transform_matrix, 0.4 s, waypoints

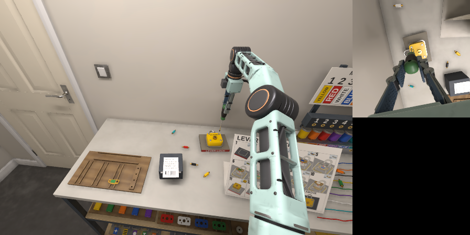R 728 -30 272, 5 1 -100, -99 -15 -5, 31. Base. Camera 5 146 773, 77 10 -63, 13 -99 0
matrix: 0.146 -0.988 0.051 0.728 -0.989 -0.146 0.007 -0.030 0.000 -0.052 -0.999 0.272; gripper: 0.031
base: 0.000 0.000 0.000

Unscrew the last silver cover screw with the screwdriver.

matrix: 0.148 -0.988 0.050 0.727 -0.989 -0.147 0.007 -0.029 0.001 -0.051 -0.999 0.267; gripper: 0.000
base: 0.000 0.000 -0.001
